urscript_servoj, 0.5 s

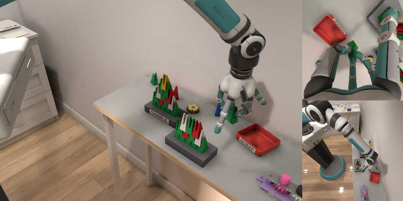R joints -6 63 69 9 43 -111, 739 98 134, 8 11 -99, -36 93 7, 14, tips 0 -15 146, 101 -33 139, 9 13 146, -9 12 146, -100 -33 140. Torso joints 856. Base. Camera 352 -503 652, 16 80 -58, 98 -20 -2
servoj([-0.1047, 1.1011, 1.2053, 0.1542, 0.7428, -1.9420])
rq_move(232)
set_thumb([0.000, -0.015, 0.146])
set_index([0.101, -0.033, 0.139])
set_middle([0.009, 0.013, 0.146])
set_ring([-0.009, 0.012, 0.146])
set_little([-0.100, -0.033, 0.140])
set_torso([0.856])
set_base([0.000, 0.000, 0.0000])

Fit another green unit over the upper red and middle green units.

servoj([-0.0965, 0.7789, 1.5903, 0.0346, 0.5944, -1.1146])
rq_move(255)
set_thumb([0.000, -0.010, 0.143])
set_index([0.103, -0.033, 0.138])
set_middle([0.007, 0.009, 0.144])
set_ring([-0.008, 0.009, 0.145])
set_little([-0.102, -0.034, 0.138])
